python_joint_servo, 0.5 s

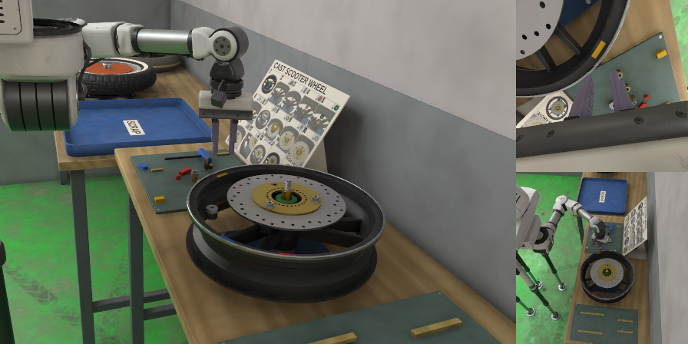R joints -85 92 81 127 83 95 65, 594 141 155, 1 0 -100, -96 29 -1, 24. Torso joints 647. Base. Camera 249 -801 541, 38 83 -40, 92 -38 8
arm.servo_j([-1.490, 1.614, 1.422, 2.215, 1.448, 1.657, 1.129])
arm.gripper.move(0.024)
torso.move(0.647)
base.move(0.000, 0.000, 0.000)

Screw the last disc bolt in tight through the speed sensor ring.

arm.servo_j([-1.674, 1.594, 1.499, 2.048, 1.523, 1.620, 0.890])
